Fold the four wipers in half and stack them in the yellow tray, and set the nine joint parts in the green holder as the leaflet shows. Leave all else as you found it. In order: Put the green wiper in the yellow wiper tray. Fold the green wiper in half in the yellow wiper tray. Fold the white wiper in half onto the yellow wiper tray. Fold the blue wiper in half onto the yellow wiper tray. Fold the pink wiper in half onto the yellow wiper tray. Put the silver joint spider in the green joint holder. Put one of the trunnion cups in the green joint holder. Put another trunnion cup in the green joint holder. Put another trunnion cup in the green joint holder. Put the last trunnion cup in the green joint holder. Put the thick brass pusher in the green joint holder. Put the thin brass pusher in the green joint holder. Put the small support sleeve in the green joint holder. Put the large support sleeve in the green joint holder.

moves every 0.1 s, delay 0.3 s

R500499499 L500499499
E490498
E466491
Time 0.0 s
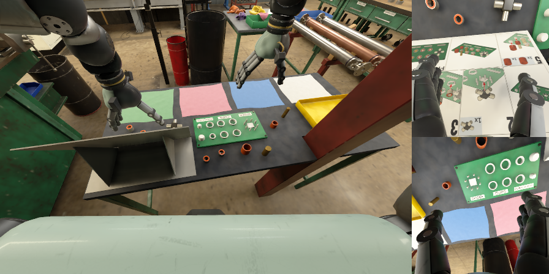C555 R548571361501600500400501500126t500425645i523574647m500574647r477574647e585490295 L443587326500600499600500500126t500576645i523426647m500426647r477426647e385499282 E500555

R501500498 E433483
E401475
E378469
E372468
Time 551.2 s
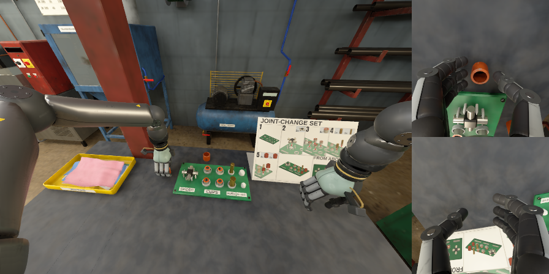C537 R589606305500600500403500523042t500470645i523529647m500529646r477529647e635523250 L451634363500600500511500599041t500530645i523472647m500472647r477472646e404531314 E506537

Lt500496499i500502500m500502500r500501500
Lt500493498i500503499m500504499r500502499
Lt500489496i500505498m500506498r500504498
Lt500489496m500507498
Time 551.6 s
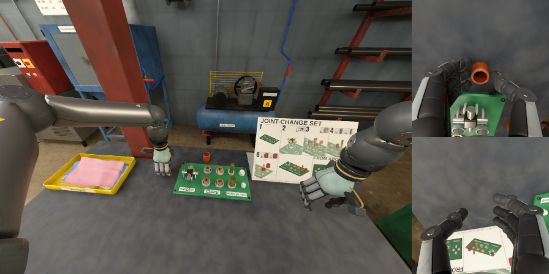C537 R589606305500600500403500523042t500470645i523529647m500529646r477529647e635523250 L451634362500600500511500599029t500524645i523478647m500477647r477479646e404531314 E506537

Lt500489496i500505499m500509497r500505499
Lt500491497m500511497
Lm500512497
Lt500492498
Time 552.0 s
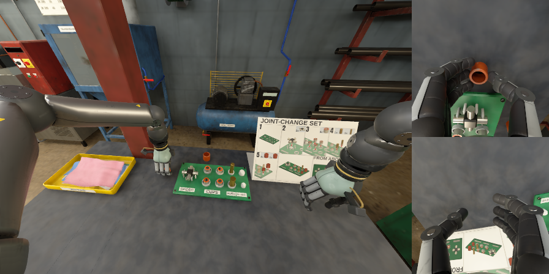C537 R589606305500600500403500523042t500470645i523529647m500529646r477529647e635523250 L451634363500600500511500599026t500520644i523483645m500476647r477483645e404531314 E506537

Lt500493498
L499498499t500494499r500499501
L500491499t500495499i500499501m500509498
L501482499t500495499m500508498
L504475497t500496499i500498500r500499500
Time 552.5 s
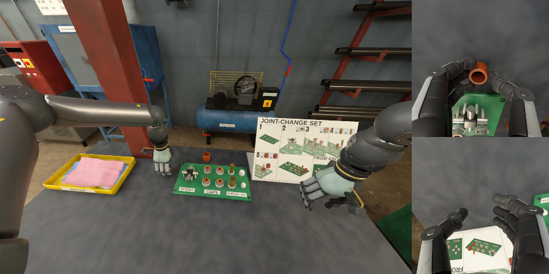C537 R589606305500600500403500523042t500470645i523529647m500529646r477529647e635523250 L451634363500600500511500599026t500519644i523485645m500476647r477485645e404531314 E506537

L509472495t500497499i500498500m500507498r500498500
L519472492t500498499
L528475490t500499500
L533482489t500498499m500508498
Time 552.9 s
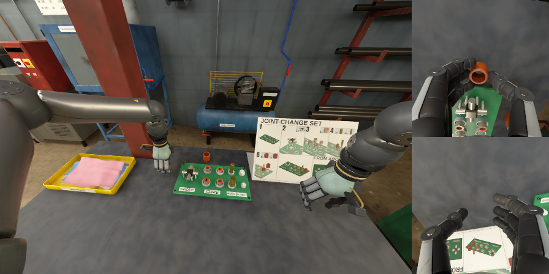C537 R589606305500600500403500523042t500470645i523529647m500529646r477529647e635523250 L452628362500600500511500599027t500520644i523484646m500476647r477484645e404528313 E506537

L535488489t500495499m500508498
L533493489t500494498i500501500m500508498r500501500
L533495489t500493498
L534497489m500508498
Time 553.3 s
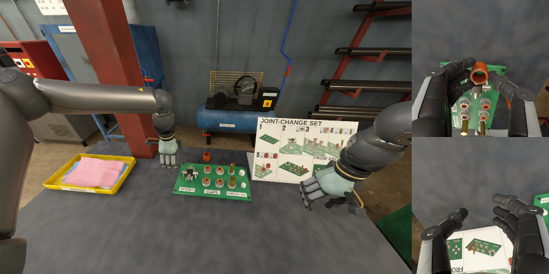C537 R589606305500600500403500523042t500470645i523529647m500529646r477529647e635523251 L463617359500600500511500599027t500522645i523483645m500477647r477482646e409522313 E506537

L534497489500500499500
L535497489t500495499
L535497490m500507498
L535497490t500496499e530499505
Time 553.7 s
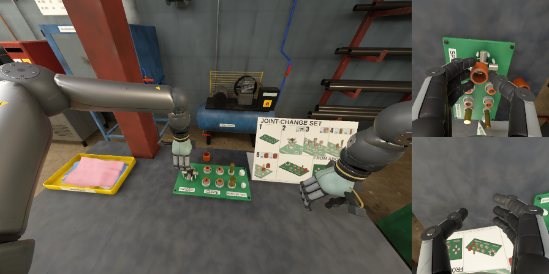C537 R588606305500600500403500523042t500470645i523529647m500529646r477529647e635523250 L479615354499600500511500599027t500521645i523484645m500477647r477483645e421522317 E506537

L535497490i500499500r500499500e531498503
L536498490t500497499m500506498e531500503
L536498490500500499500e534496500
L536498490e536493497
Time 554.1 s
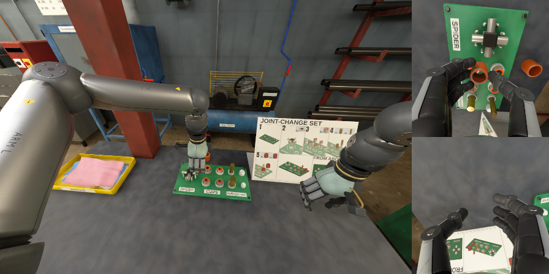C537 R588607305500600500403500523042t500470645i523529647m500529646r477529647e635523250 L495614350500600500511500599027t500521645i523484645m500477647r477483645e433521319 E506537

L536498491m500508498e536497497
L536498492t500496498e535502498
L536499493t500495498i500501500r500501500e535504497
L536500493
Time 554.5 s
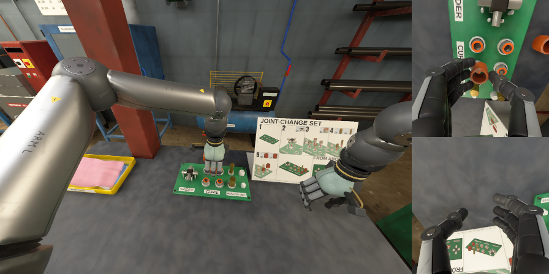C537 R588607305500600500403500523042t500470645i523529647m500529646r477529647e635523250 L509614346500600500511500599027t500521645i523483645m500477647r477482646e444519318 E506537

L538501492t500494498m500508498
L536503493t500493498i500501500m500509498r500501500
L531507494
L522512496t500494499
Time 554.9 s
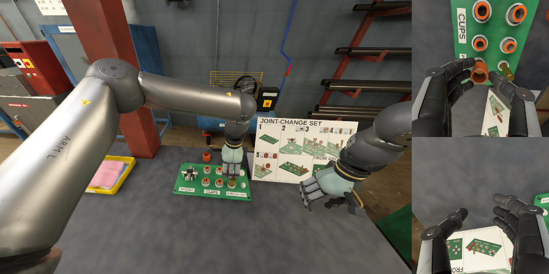C537 R588607305500600500403500523042t500470645i523529647m500529646r477529647e635523251 L527614343500600500511500599027t500521645i523483645m500477647r477482645e463521316 E506537

L513517498
L506519498t500496499i500499500m500507498
L502517499t500497499r500499500
L500509498t500498499m500506498
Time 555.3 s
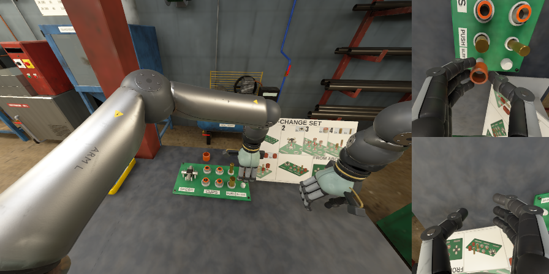C537 R588607305500600500403500523042t500470645i523529647m500529646r477529647e634523251 L539618341500600500511500599027t500521644i523484645m500477647r477483645e472525314 E506537

L500502499i500498501r500498501
L499499499
Lt500496499i500499500m500507498
Lt500495499i500501500r500501500
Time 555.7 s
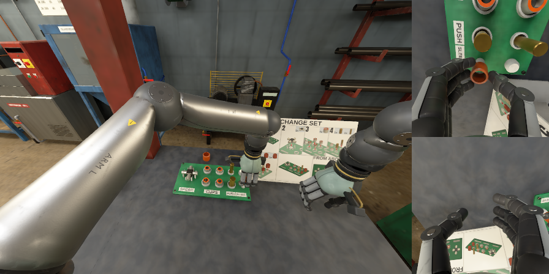C537 R588607305500600500403500523042t500470645i523529647m500529646r477529647e635523251 L541625341500600500511500599027t500522645i523483645m500477647r477483645e475529315 E506537

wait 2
L498498499
Lt500496499m500506499
Lt500497499i500499500r500499500
Lm500505499
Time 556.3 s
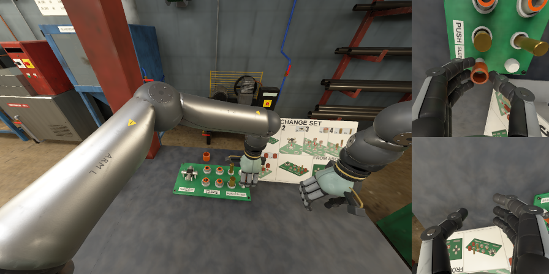C537 R588607305500600500403500523042t500470645i523529647m500529646r477529647e635523251 L541625341500600500511500599027t500522645i523483646m500477647r477482646e475529315 E506537

Lt500498499
L499500498i500499500r500499500
L498501498
L497503499t500496499m500506498
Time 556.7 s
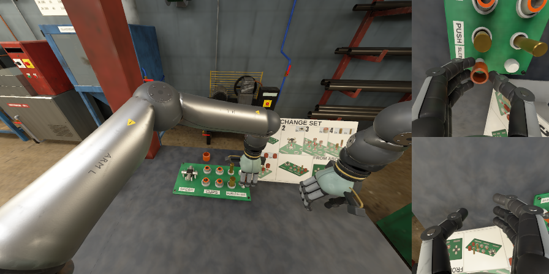C537 R588607305500600500403500523042t500470645i523529647m500529646r477529647e635523251 L541624341500600500511500599028t500522645i523482646m500477647r477482646e474529315 E506537

L497504499t500495499i500501500m500507498r500501500
L498505499t500494498
L499506499
L499506499500500500500
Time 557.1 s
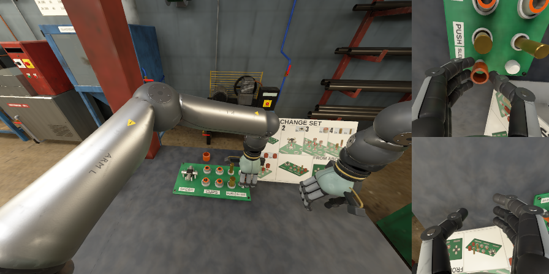C537 R588607305500600500403500523042t500470645i523529647m500529646r477529647e635523251 L540626341500600500511500599027t500522645i523482646m500478647r477481646e474530315 E506537

L499505499t500495499m500506499
L499505499t500496499
L499505499
L499504499t500497499m500506498
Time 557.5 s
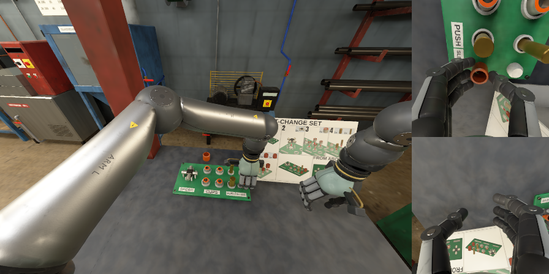C537 R588607305500600500403500523042t500470645i523529647m500529646r477529647e635523251 L540629341500600500511500599027t500522645i523483646m500477647r477482646e474531316 E506537

L499502499i500499500
L499501499t500498500r500499500
hold
Lt500497499m500506498
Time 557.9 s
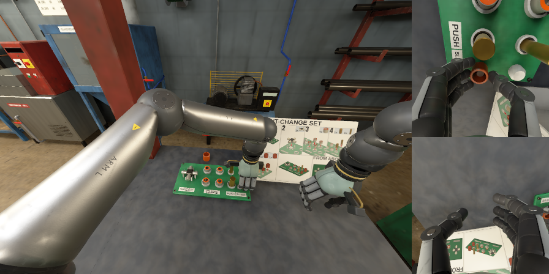C537 R588607305500600500403500523042t500470645i523529647m500529646r477529647e635523251 L540631341500600500511500599027t500522645i523483646m500477647r477482646e475533316 E506537

Lt500496499
hold
Lt500498500m500503500
Lt500501500m500500501
L498499499i500499500m500499500
Lt500501500r500499500
Lt500501500i500498500m500499499r500498500
L499499499t500502500i500498500m500499500r500497500
Lt500505500i500494500m500495500r500494500
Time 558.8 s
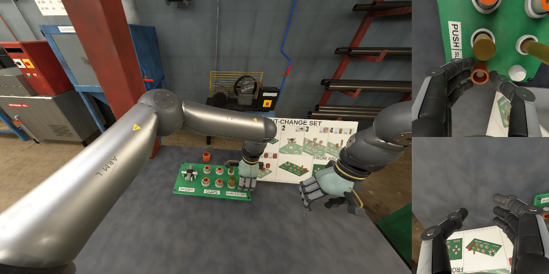C537 R588607305500600500403500523042t500470645i523529647m500529646r477529647e635523251 L540631341500600500511500599029t500523645i523482646m500477647r477481646e475533316 E506537

Lt500508500i500490500m500492500r500491500
Lt500510499i500488500m500490499r500489500
Lt500509499i500489500m500491499r500490500
Lm500495500r500493500
Lm500498500
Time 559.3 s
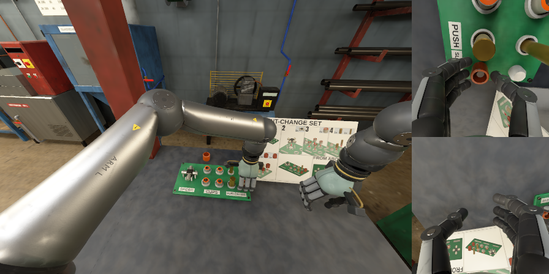C537 R588607305500600500403500523042t500470645i523529647m500529646r477529647e635523251 L540631341500600500511500599038t500528646i523476646m500472647r477475646e475533316 E506537

Lt500502500
hold
hold
hold
